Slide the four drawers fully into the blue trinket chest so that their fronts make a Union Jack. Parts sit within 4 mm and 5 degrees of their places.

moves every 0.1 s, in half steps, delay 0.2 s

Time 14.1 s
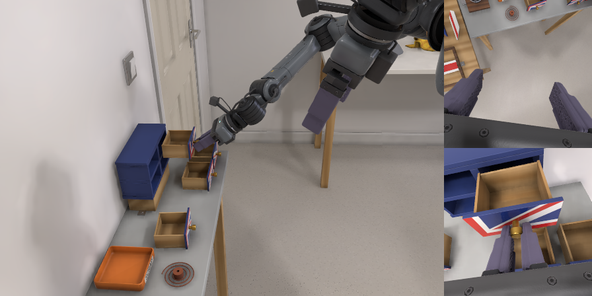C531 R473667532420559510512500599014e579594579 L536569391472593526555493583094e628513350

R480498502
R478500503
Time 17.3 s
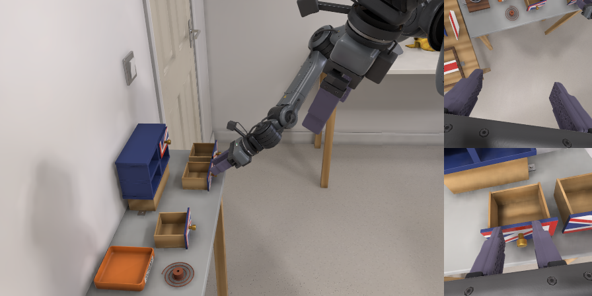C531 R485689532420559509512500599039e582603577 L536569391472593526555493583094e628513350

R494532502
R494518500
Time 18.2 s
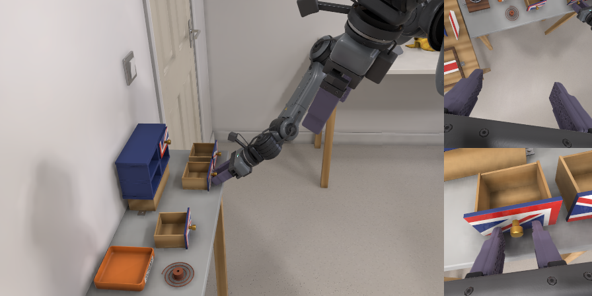C531 R485699532420559510513500599039e582610573 L536569391472593526555493583094e628513350

hold
hold
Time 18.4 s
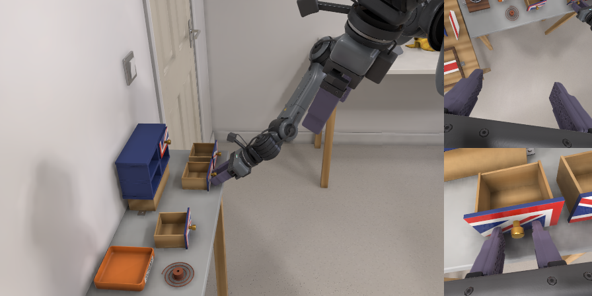C531 R485699532420559510513500599035e582611572 L536569391472593526555493583094e628513350

hold
R500498500
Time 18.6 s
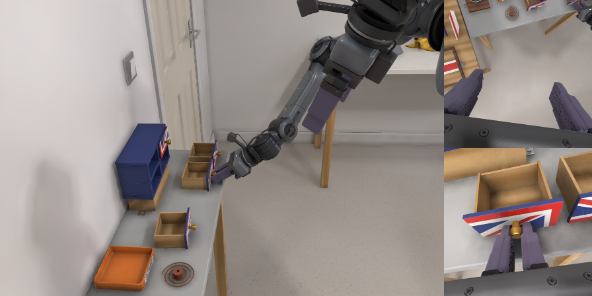C531 R485699532420559510513500599015e582611572 L536569391472593526555493583094e628513350

R497480497
R494462489
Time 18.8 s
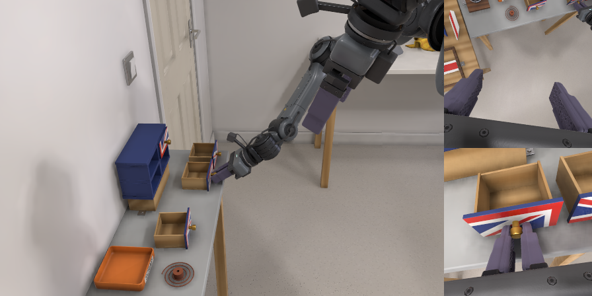C531 R485699532420559510513500599014e582611572 L536569391472593526555493583094e628513350

R483456466
R475458441
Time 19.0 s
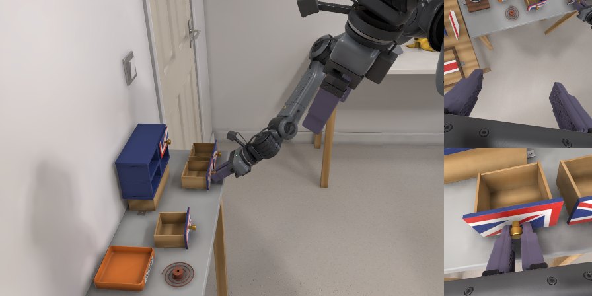C531 R484696532420559510513500599014e582610573 L536569391472593526555493583094e628513350

R464460419
R459462410
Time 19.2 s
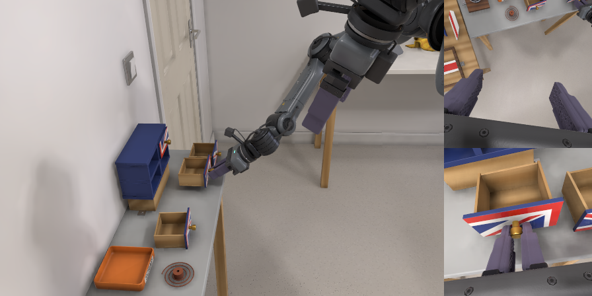C531 R482692527420559510513500599014e581608573 L536569391472593526555493583094e628513350

R462466414
R467470429
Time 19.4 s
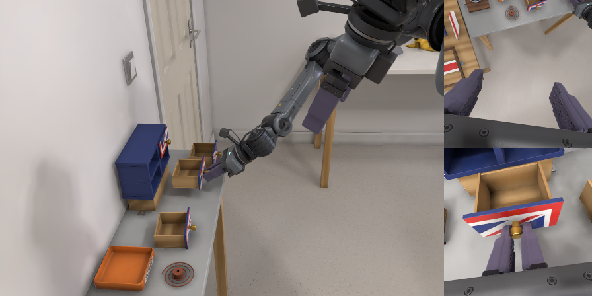C531 R478687517420559510513500599014e579611570 L536569391472593526555493583094e628513350

R470480453
R474490477
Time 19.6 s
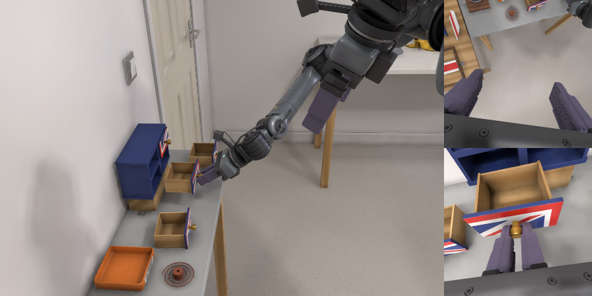C531 R475684510420559510513500599014e575614564 L536569391472593526555493583094e628513350

R485496492
R496498499
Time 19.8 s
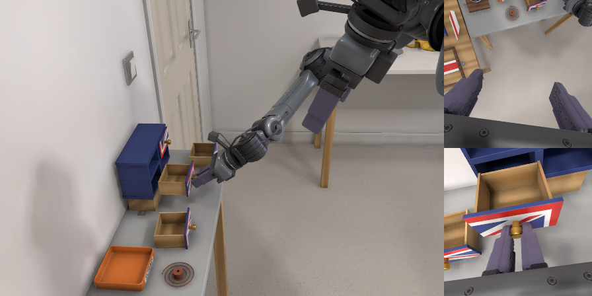C531 R470682504420559510513500599014e573616560 L536569391472593526555493583094e628513350

R500500500500498500500
hold
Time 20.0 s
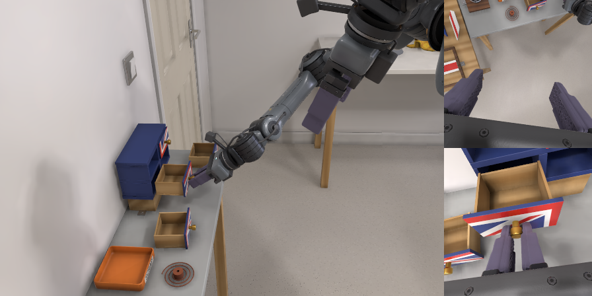C531 R469681504420559510513500599014e572616558 L536569391472593526555493583094e628513350

hold
R494498500
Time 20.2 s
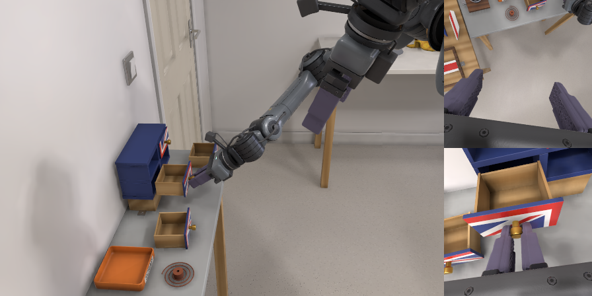C531 R469682504420559510512500599014e572616559 L536569391472593526555493583094e628513350

R486498502
R480498502
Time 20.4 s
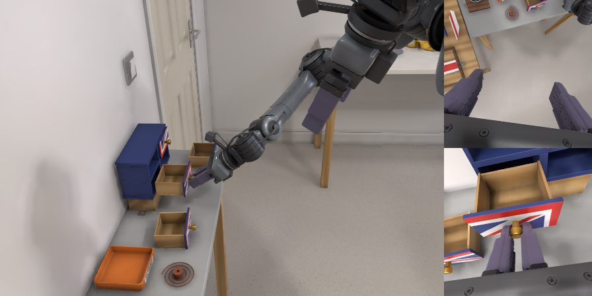C531 R469682504420559510512500599014e572616559 L536569391472593526555493583094e628513350

R478498503
R478498503
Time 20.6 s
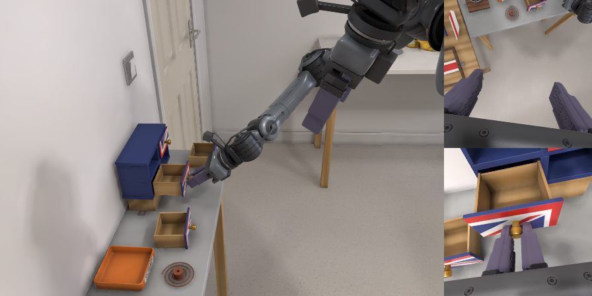C531 R468681504420559510512500599014e572616558 L536569391472593526555493583094e628513350

R477500505
R476500504
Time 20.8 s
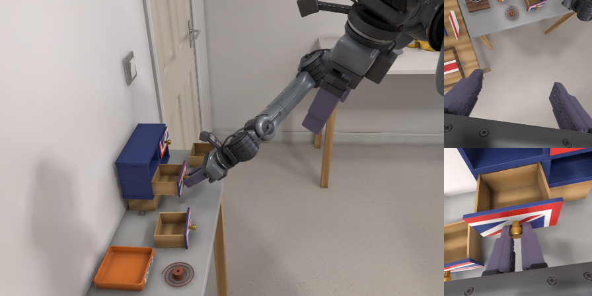C531 R465681504420559509512500599014e571616557 L536569391472593526555493583094e628513350

R472498503
R463500503
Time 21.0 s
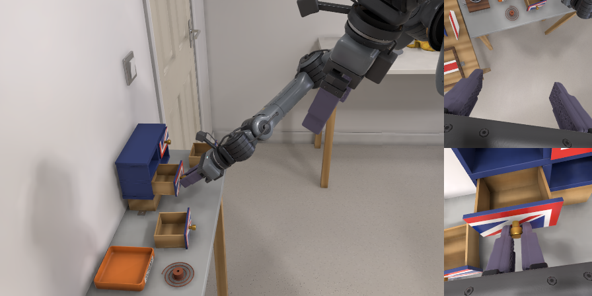C531 R462681505420559510512500599014e570617556 L536569391472593526555493583094e628513350

R456500506
R453498504
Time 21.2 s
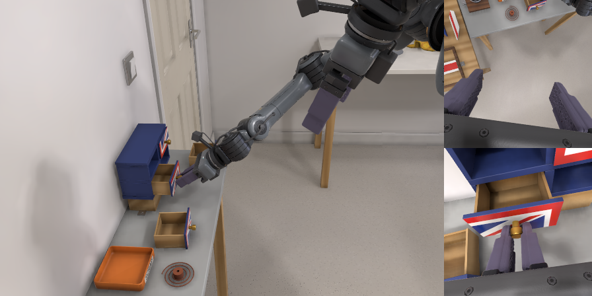C531 R458681505420559510512500599014e569617554 L536569391472593526555493583094e628513350

R453498504
R463500503
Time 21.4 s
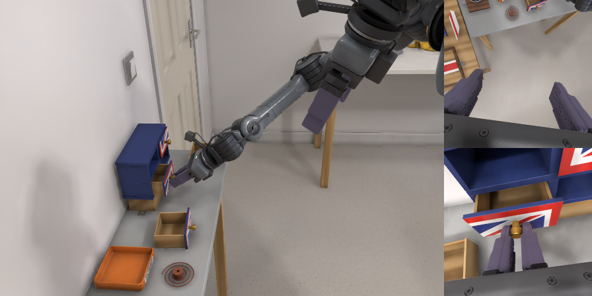C531 R454682505420559509512500599014e567617551 L536569391472593526555493583094e628513350

R476500504500500500525
R488500502
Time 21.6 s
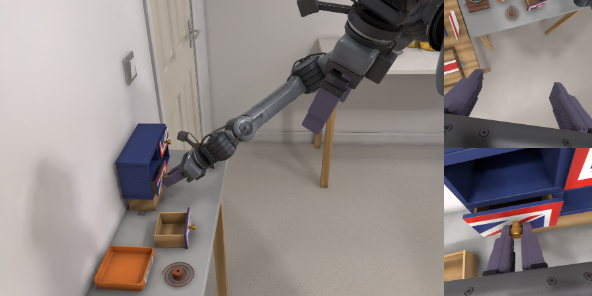C531 R448681506420559510512500599014e564617547 L536569391472593526555493583094e628513350

R494500502
hold
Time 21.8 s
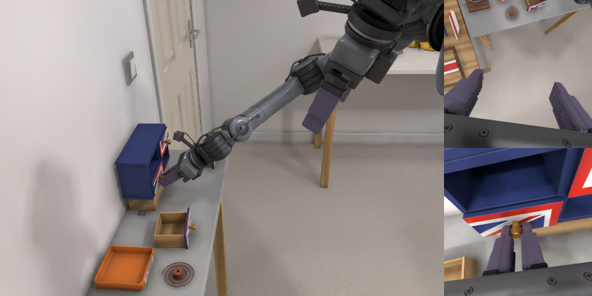C531 R446681506420559509512500599014e563617545 L536569391472593526555493583094e628513350

hold
hold
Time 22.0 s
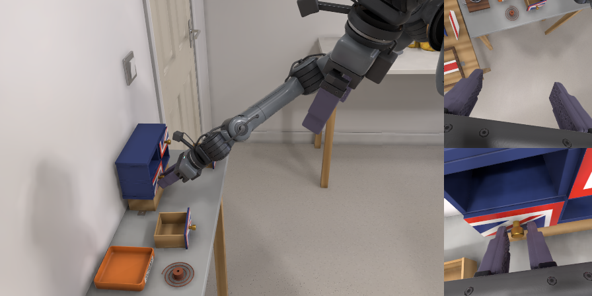C531 R446682506420559510512500599034e563617544 L536569391473593526555493583094e628513350

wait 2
R518498496
R538498488
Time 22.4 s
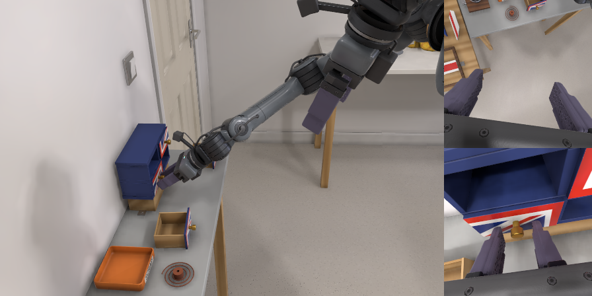C531 R446682506420559510512500599039e563617544 L536569391472593526555493583094e628513350

R557504467501498502500
R563504442501496502500
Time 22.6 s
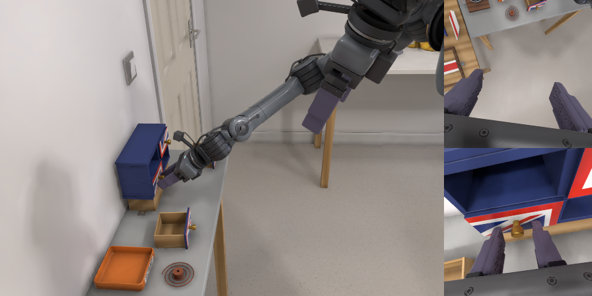C531 R447681506420559510512500599039e563617546 L535569391472593526555493583094e628513350

R564508423501496502500
R559510414501494502500
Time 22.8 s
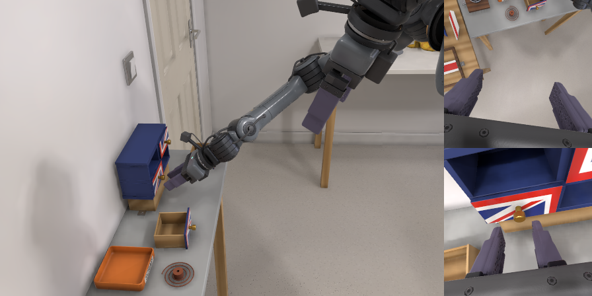C531 R451681504420559510512500599039e566617549 L536569391472593526555493583094e628513350

R559510410501494502500
R558510412499496503500
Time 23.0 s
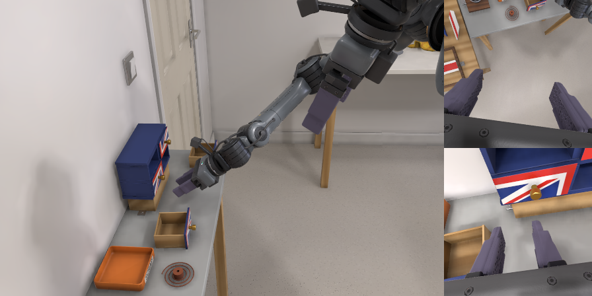C531 R460682494419558508510500600039e567619548 L536569391472593526555493583094e628513350

R552512418499496503500
R543516430501494502500
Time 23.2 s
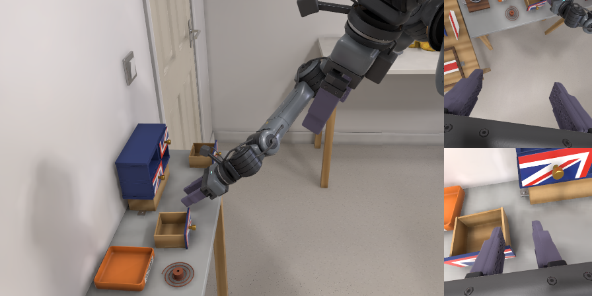C531 R467683484418557506507500600039e567620546 L536569391473593526555493583094e628513350

R523530455
R507546477500498500500
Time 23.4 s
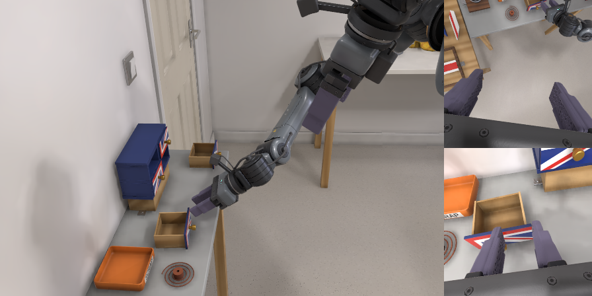C531 R473685475418557504506500600039e566622542 L536569391473593526555493583094e628513350

R494550489
R482544497
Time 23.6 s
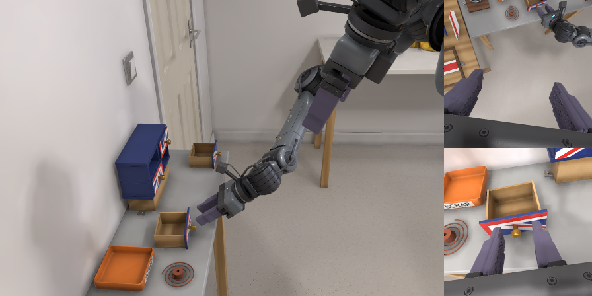C531 R476688469417556503504500600039e566624538 L536569391472593526555493583094e628513350

R475534502
R475522502
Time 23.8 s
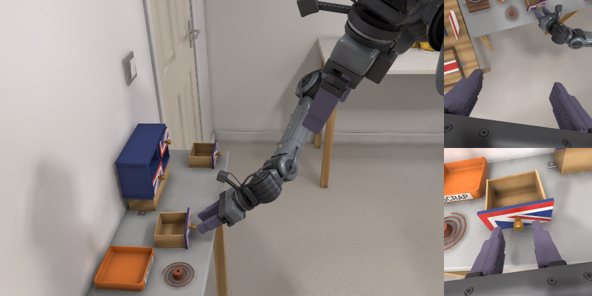C531 R475693468417556503503500600039e566625535 L536569391473593526555493583094e628513350

R485510500
hold
